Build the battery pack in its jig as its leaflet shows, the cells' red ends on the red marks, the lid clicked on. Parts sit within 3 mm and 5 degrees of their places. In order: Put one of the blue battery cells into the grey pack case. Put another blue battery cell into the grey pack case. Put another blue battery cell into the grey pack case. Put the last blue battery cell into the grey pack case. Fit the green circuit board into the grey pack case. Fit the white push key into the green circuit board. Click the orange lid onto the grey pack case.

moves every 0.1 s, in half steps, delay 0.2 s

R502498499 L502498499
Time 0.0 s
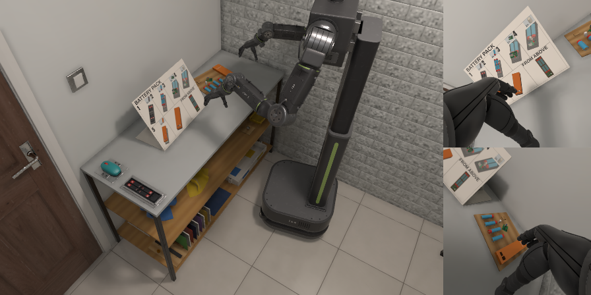C548 R535790686500600500406500533081t513490603i518589604m503590605r489590602l476588586e632748676 L491790584500600500594500467081t513510603i518411604m503411605r489410602l476412586e559748517

hold
Ri501500500r500491501l500498501
Rm501500500r500464495l502480506
Ri502500500m502500500r502446473l505455497
Rr502456456l506448473
Rl503467461
Rl502489470
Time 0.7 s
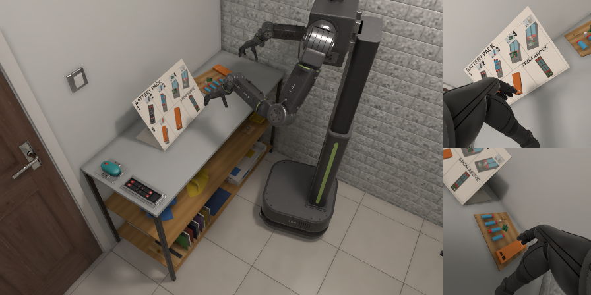C548 R535790686500600500406500533081t513490603i519589604m504590605r489554596l478566591e632748676 L491790584500600500594500467081t513510603i518411604m503411605r489410602l476412586e559748517

Rl500500486
Rr500501496l501500495
Rl500501497 B501502502
Rr500501497l500500499 B505508506
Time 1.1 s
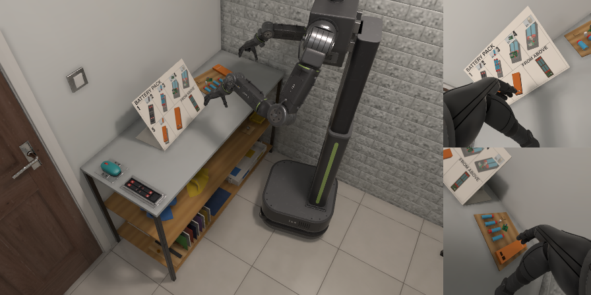C548 R535790686500600500406500533081t513489603i520589604m505590605r491533559l482532553e632748676 L491790584500600500594500467081t513510603i518411604m503411605r489410602l476412586e559748517

Rl500500499 B511517512
B517526519
B521534526
B525541531
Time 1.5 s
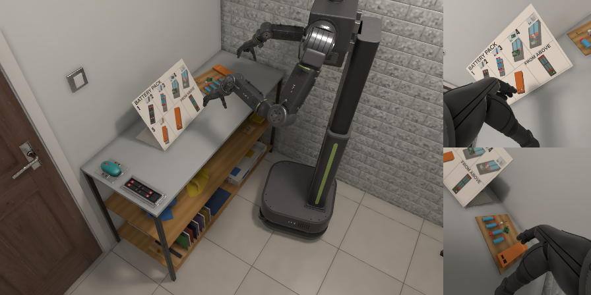C548 R531790683500600499405500531081t513489603i520589604m505590605r491534556l482533550e627748674 L489790581500600499595500469081t513510603i518411604m503411605r489410602l476412586e557748514

B529548535
B532553539
B534557543
B535560545
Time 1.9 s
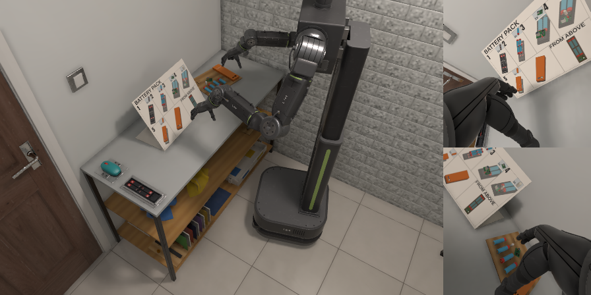C548 R507790662500600500403500523081t513489603i520589604m505590605r491534556l482532550e605748661 L474790556500600500597500477081t513510603i518411604m503411605r489410602l476412586e549748496

B536562546
B537562546
R503498497 B537561545
B535558543
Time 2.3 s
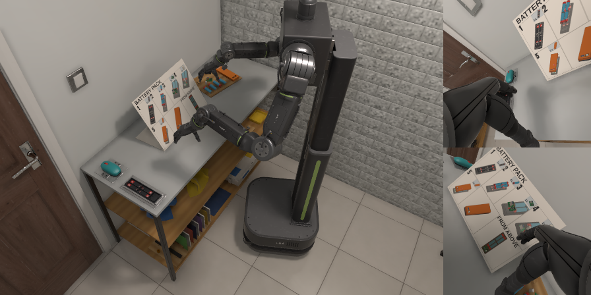C548 R477790628500600500401500510081t513489603i520589604m505590605r491534556l482532550e574748640 L457790519500600500599500490081t513510603i518411604m503411605r489410602l476412586e540748468

B532554541
L504498501 B529549537
B526544533
B523537527
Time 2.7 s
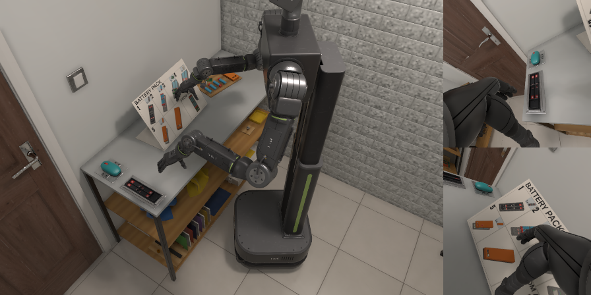C548 R451790590500600500400500498081t513489603i520589604m505590605r491534556l482532550e546748615 L445791479500600500600500502081t513510603i518411604m503411605r489410602l476412586e534748440

B518529522
B513520515
B507511509
hold
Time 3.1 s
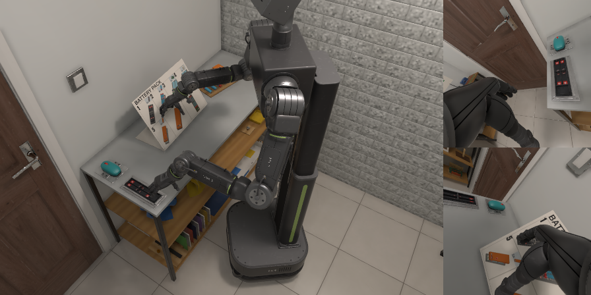C548 R437790564500600500401500490081t513489603i520589604m505590605r491534556l482532550e530748597 L441791453500600500599500510081t513510603i518411604m503411605r489410602l476412586e532748421

hold
hold
hold
hold
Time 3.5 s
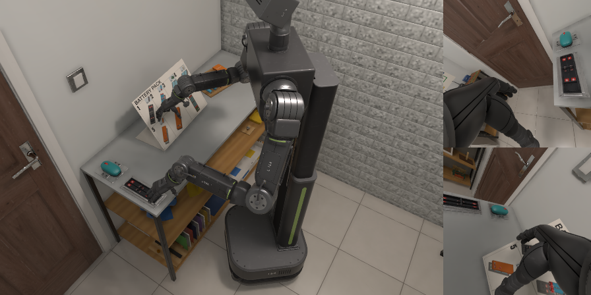C548 R435790560500600500401500488081t513489603i520589604m505590605r491534556l482532550e527748593 L440790449500600500599500512081t513510603i518411604m503411605r489410602l476412586e532748418

hold
hold
hold
hold
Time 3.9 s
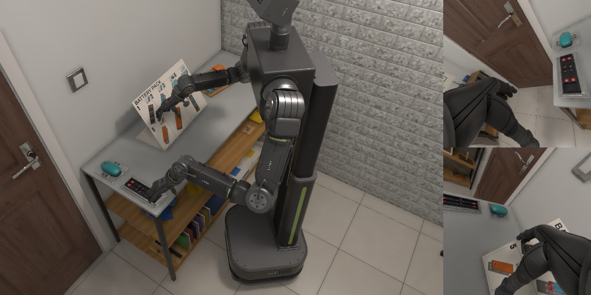C548 R435790560500600500401500488081t513489603i520589604m505590605r491534556l482532550e527748593 L440790449500600500599500512081t513510603i518411604m503411605r489410602l476412586e531748418

hold
hold
hold
R509494518500498500500t500505501i500492501m500495500 L517498487
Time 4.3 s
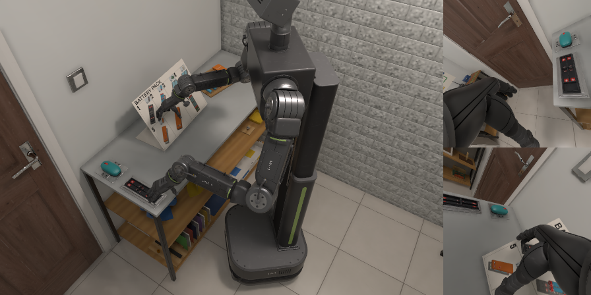C548 R435790560500600500401500488081t513489603i520589604m505590605r491534556l482532550e527748593 L440790449500600500599500512081t513510603i518411604m503411605r489410602l476412586e531748418

R518488543499496498500t500510501i500487501m500489500 L537496476
R530482581501490498500t500511501i500486501m500488500 L560494459
R540476610501486496500t500513500i500489500m500488500 L573494449
R548470632502482493500t500512500i500489500m500488500 L582494441
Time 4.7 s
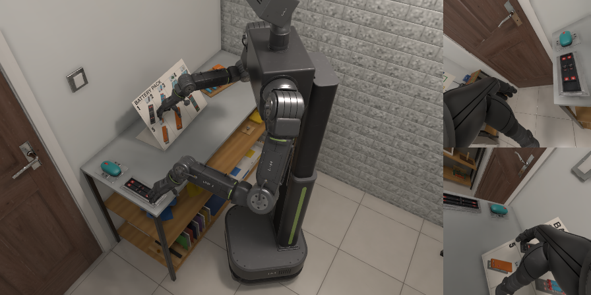C548 R436790562501600500401501487076t513494604i520581605m505585605r491534556l482532550e528746595 L442790447500600500599500512081t513510603i518411604m503411605r489410602l476412586e534748417

R551468644502478491500t500512500i500489500m500488500 L583494439
R552466648502476491500t500513500i500489500m500488500 L583494439
R550466650502474491500t500511500i500495500m500488500e533382586 L582496437
R550464650504474491500t500509500i500494500m500495500e530392566 L584496436
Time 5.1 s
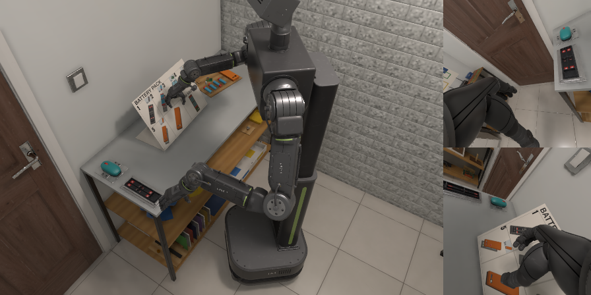C548 R444786583504600501403504477046t513509605i520567606m505569605r491534556l482532550e535733612 L455789438500600500599500512081t513510603i518411604m503411605r489410602l476412586e546743407

R550464648504472491500t500503500m500496500e527414547 L584496436
R552464648506472490500t500499500i500498500e524438529 L585496438
R554466649506470490500t500505499i500496499m500495499r500500499 L581498439
R555466651506472490500t500502500i500499500m500499500r501500500 L574500445
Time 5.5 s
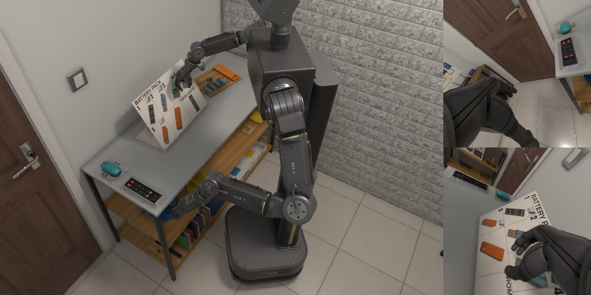C548 R452780608509600503408509463026t513520605i520559606m505560605r491534556l482532550e541715625 L469788427500600500599500512081t513510603i518411604m503411605r489410602l476412586e560734398

R555468651506472490500t500501500r501500500 L564506452
R554468649506474490500i500501500r500500501 L549510466
R554470647508474490500i500501500r499500500 L533514477
R551472637506478492500e466472513
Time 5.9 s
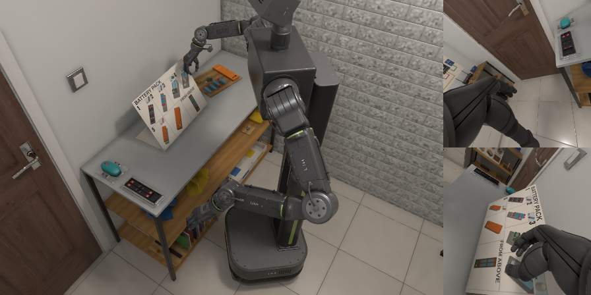C548 R461774634512599508416514448022t513522604i520557606m505557605r492534555l482532550e543709627 L481788417500600500599500512081t513510603i518411604m503411605r489410602l476412586e571721391

R548476626506480492500e455456518 L507506494
R543482607505484495500e453454517
R536490588505488495500e448454514
R527500563e453472508
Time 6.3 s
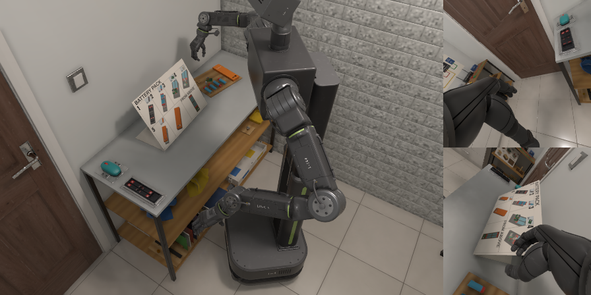C548 R470769658515598512425519437024t513521604i520557605m505557605r491534555l482532550e538705629 L486790415500600500599500512081t513510603i518411604m503411605r489410602l476412586e574719390

R518506543503496497500
R511506524
hold
hold
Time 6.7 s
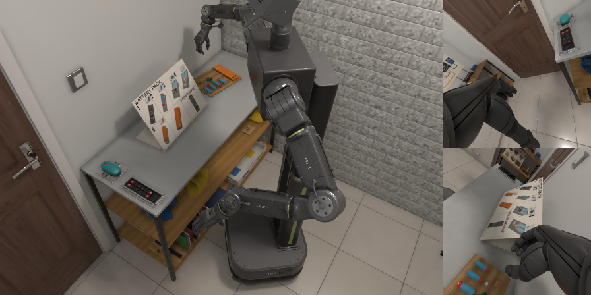C548 R475769671516598514429521433024t513521604i520557605m505557605r491534555l482532550e530699631 L485790414500600500599500512081t513510603i518411604m503411605r489410602l476412586e573719390

hold
hold
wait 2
R501498498 L501500498
R503498497
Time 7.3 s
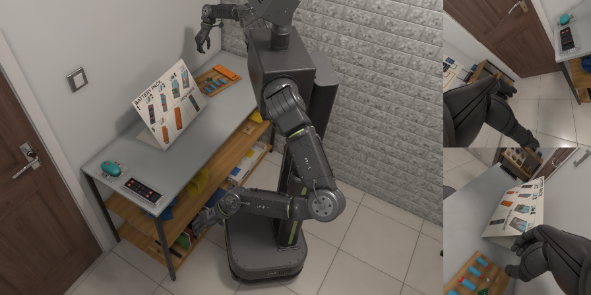C548 R475769672516598515429522433024t513521604i520557605m505557605r491534555l482532550e529699631 L485790414500600500599500512081t513510603i518411604m503411605r489410602l476412586e573719390

hold
R503498497
hold
hold
hold
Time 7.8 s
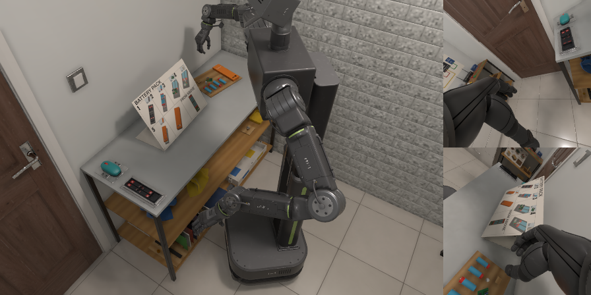C548 R475769672516598515429522433024t513521604i520557605m505557605r491534555l482532550e529699631 L485790414500600500599500512081t513510603i518411604m503411605r489410602l476412586e573719390

R501500498 L501502498
R501506498e500506500 L501508498e497504497
R501518498e500518500 L501520498e497516497
R501530498e500532500 L502532499e499530496
R500542500e500544500 L502544499e500544500
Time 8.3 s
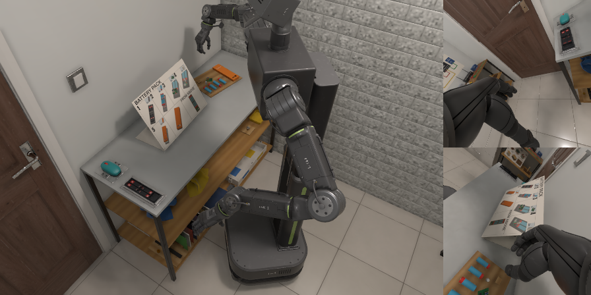C548 R475769672516598515429522433024t513521604i520557605m505557605r491534555l482532550e529699631 L485791414500600500599500512081t513510603i518411604m503411605r489410602l476412586e573719390

R500552500e498552501 L502554499e501554502
R500564500e496560499 L502564499e501562504
R502566499e496562499 L502568499e499564504
R502562499e498560499 L501564498e501560502
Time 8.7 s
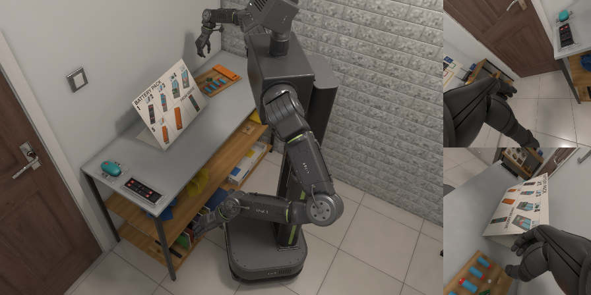C548 R475776672516598515429522433024t513521604i520557605m505557605r491534555l482532550e529706631 L486797414500600500599500512081t513510603i518411604m503411605r489410602l476412586e573725390

R502554499e500556500 L501558498e500556500
R501552498e502554499 L501554498e500554500
R501552498e500554500 L502554499e500554500
R501554498e500556500 L502554499e500554500
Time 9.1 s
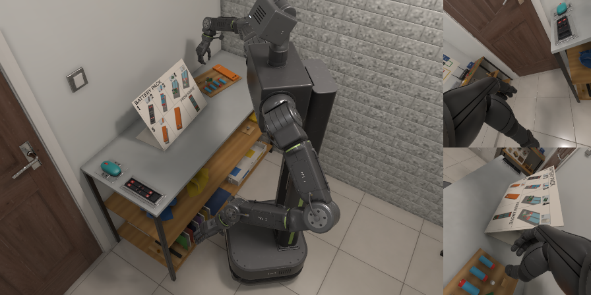C548 R475787672516598515429522433024t513521604i520557605m505557605r491534555l482532550e529716630 L486809414500600500599500512081t513510603i518411604m503411605r489410602l476412586e573736390

R502552499e500554500 L501552498e500554500
R502552499e500554500 L501552498e500554500
R502552499e500554500 L501554498e500554500
R501554498e500556500 L502556499e500554500
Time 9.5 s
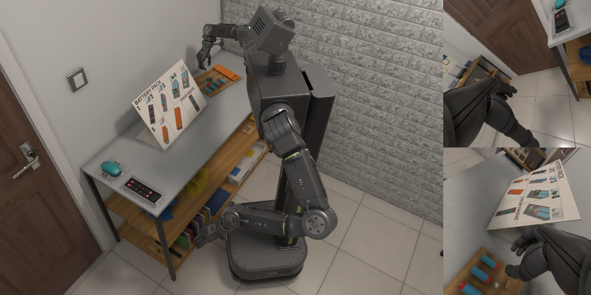C548 R475797672516598515429522433024t513521604i520557605m505557605r491534555l482532550e529726630 L486818414500600500599500512081t513510603i518411604m503411605r489410602l476412586e573745390

R499550498e500554500 L500552500e500552500
R499550498e500552500 L500550500e500552500
R500548500e500550500 L499550498e500552500
R502552499e500552500 L501554498e500552500
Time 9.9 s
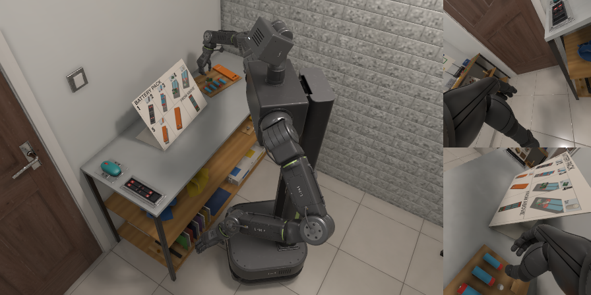C548 R475806672516598515429522433024t513521604i520557605m505557605r491534555l482532550e529735630 L486827414500600500599500512081t513510603i518411604m503411605r489410602l476412586e573754390

R502548499e502552499 L501552498e500550500
R501548498e502550499 L502550499e500550500
R501548498e502550499 L502548499e500550500
R501550498e500550500 L502550499e500552500
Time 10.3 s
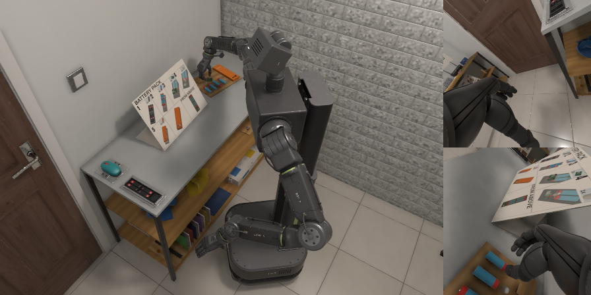C548 R475815672516598515429522433024t513521604i520557605m505557605r491534555l482532550e529744630 L486836414500600500599500512081t513510603i518411604m503411605r489410602l476412586e573763390

R502548499e501550502 L501548498e499550498
R502540499e505546503 L501542498e498546494
R502528499e505536503 L501530498e498534494
Re504522501 L502518499
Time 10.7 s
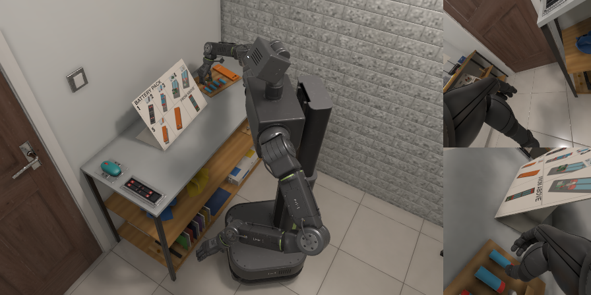C548 R475823672516598515429522433024t513521604i520557605m505557605r491534555l482532550e529752630 L486844414500600500599500512081t513510603i518411604m503411605r489410602l476412586e573772390

hold
R501502498
hold
hold
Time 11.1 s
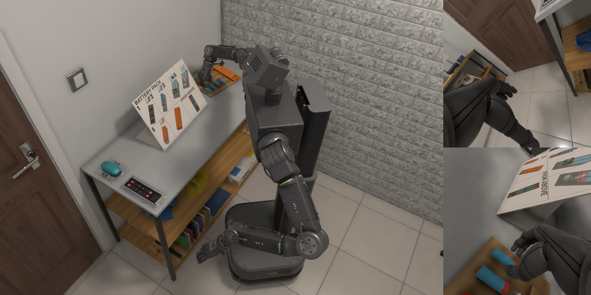C548 R475827672516598515429522433024t513521604i520557605m505557605r491534555l482532550e530757631 L486848414500600500599500512081t513510603i518411604m503411605r489410602l476412586e573776390

hold
R500520500502498499500
R500540500502496499500
R500550500
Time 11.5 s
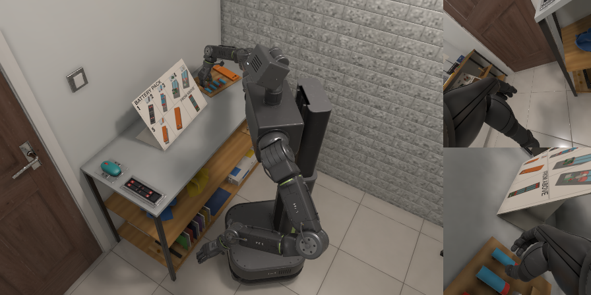C548 R475827672516598515429522433024t513521604i520557605m505557605r491534555l482532550e529757631 L486848414500600500599500512081t513510603i518411604m503411605r489410602l476412586e573776390

R498542499
R499526498
hold
hold
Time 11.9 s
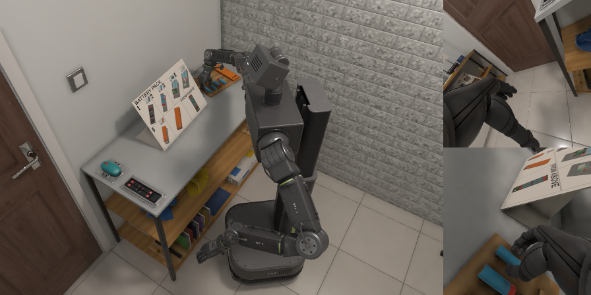C548 R475834672516597516430523432024t513521604i520557605m505557605r491534555l482532550e526762629 L486848414500600500599500512081t513510603i518411604m503411605r489410602l476412586e573776390

R502500499
hold
hold
hold
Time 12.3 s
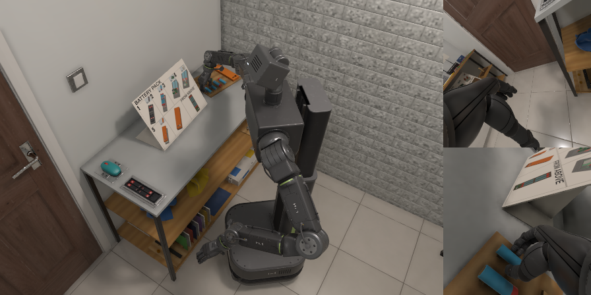C548 R475836672516597516430523432024t513521604i520557605m505557605r491534555l482532550e525763629 L486848414500600500599500512081t513510603i518411604m503411605r489410602l476412586e573776390

Rt500505500i500494500m500495500
hold
Rt500505500i500494500m500495500
R501498498498500501500t500505500i500496500m500494500
Rt500502499i500498499m500498499
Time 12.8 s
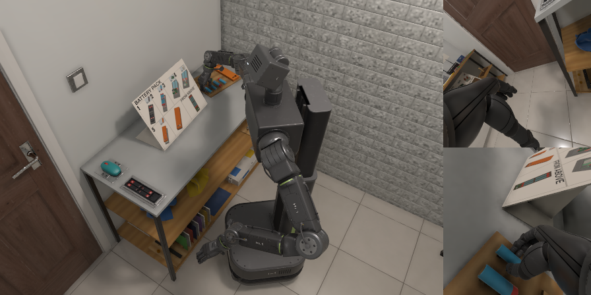C548 R475836672516597516430523432016t513524605i520553606m505554606r491534555l482532550e525763629 L486848414500600500599500512081t513510603i518411604m503411605r489410602l476412586e573776390

R502500499t500507498i499496498m500497498r500500499
Rt501511496i499494498m500496497r500500497l501500498
Rt501513496i499494498m500495498
Ri499493498
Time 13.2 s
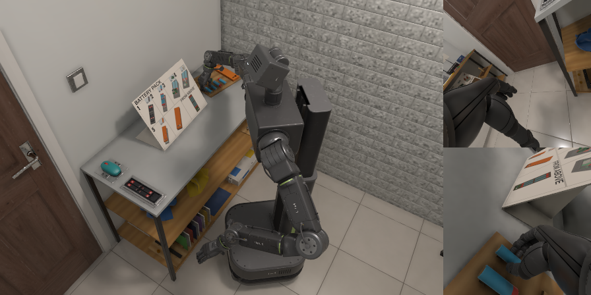C548 R475836672516598515430522432014t513525604i520552605m505552605r491534555l482532550e524763628 L486848414500600500599500512081t513510603i518411604m503411605r489410602l476412586e573776390

R502494499t501511497r500500498l501500498
R504476499r500500498
R507456496r500500498l500500498
R518450483
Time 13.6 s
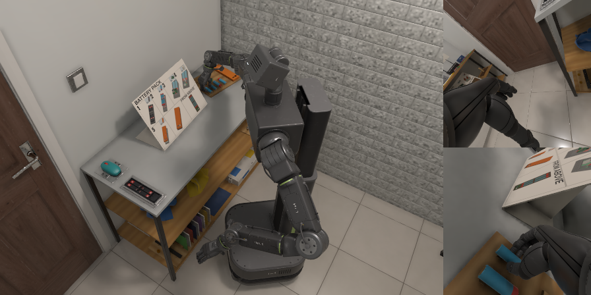C548 R475836672516598515430522432013t513526604i520552605m506552605r491534552l483533547e524763628 L486848414500600500599500512081t513510603i518411604m503411605r489410602l476412586e573776390

R531454469500498500500r500500498l500500498
R541460460
R547462460
R560470438500498500500i499494498r500501498l500501499e613518482
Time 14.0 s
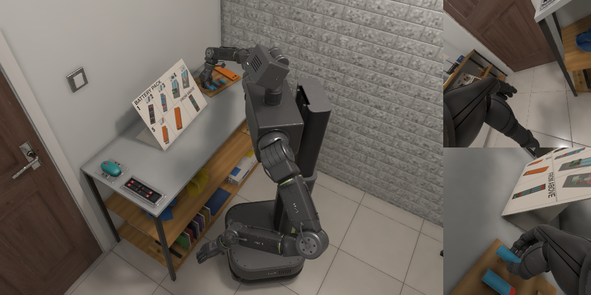C548 R478828669516597515431522432013t513526604i520552605m506552605r492533550l482533545e532757631 L486848414500600500599500512081t513510603i518411604m503411605r489410602l476412586e573776390

R579480407e636534466
R584488374498498501500
R577492353498496501500
R552496339e606536441
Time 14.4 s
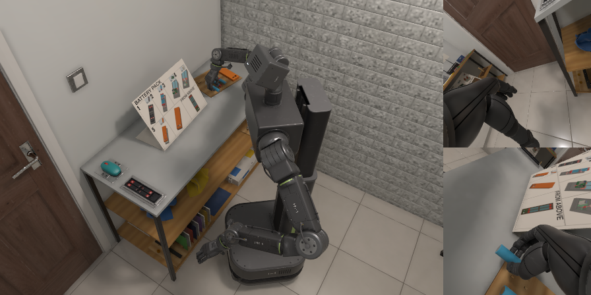C548 R488824657516597516431522431013t513526604i520551605m506552605r492534548l482533544e551758629 L486848414500600500599500512081t513510603i518411604m503411605r489410602l476412586e573776390

R526500334496496501500e577536446
R500502330496496501500e545532461
R479502330494494502500e519528476
R461502332494494502500e490544486
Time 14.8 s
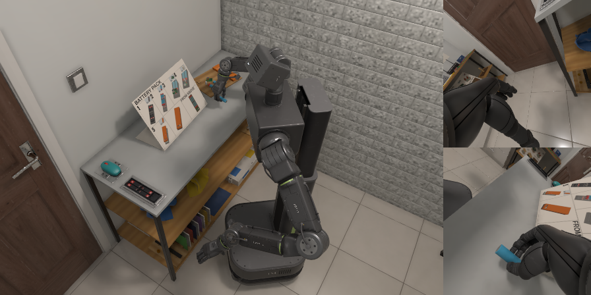C548 R496823630515597517433522429013t513526604i520551605m506552605r492534548l482534544e571764619 L486848414500600500599500512081t513510603i518411604m503411605r489410602l476412586e573776390

R447500334494494502500e463548500
R434500339494496502500
R423500344495494503500e402520536
R414500347495494503500e370510547
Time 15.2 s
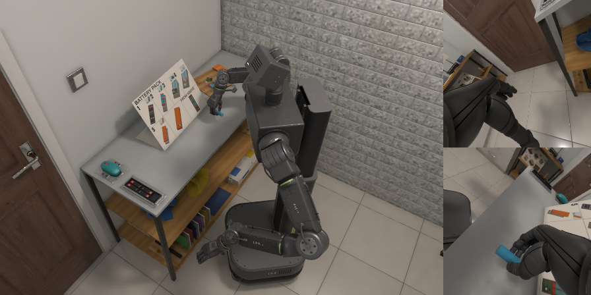C548 R490823603514598516435521427013t513526604i520551605m506552605r492534548l482534544e572770616 L486848414500600500599500512081t513510603i518411604m503411605r489410602l476412586e573776390

R408500351495494503500e342506542
R406500355495494503500e326514524
R402498365e331536495
R400498372497496503500e337554465 L500500500
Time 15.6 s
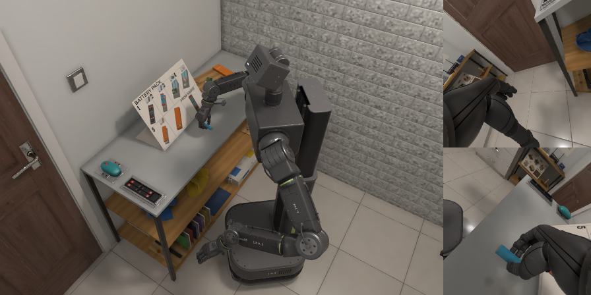C548 R475823577512598515437519425013t513526604i520551605m506552605r492534548l482534544e551772623 L486848414500600500599500512081t513510603i518411604m503411605r489410602l476412586e573776390

R393498371497496503500e340560443
R389498370497494503500e340548429
R384496369497494503500e340528421
R381496372497494503500t502512497m499494498r500501499l500501499e345506415
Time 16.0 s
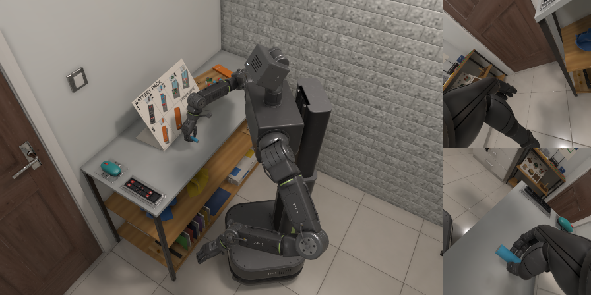C548 R458824555512598514439518423013t513526604i520551605m506552605r492534548l482534544e523780620 L486848414500600500599500512081t513510603i518411604m503411605r489410602l476412586e573776390

R378496377497494505500e355494406
R377496380497494505500e366484399
R375496382497494505500e382488384
R372494385
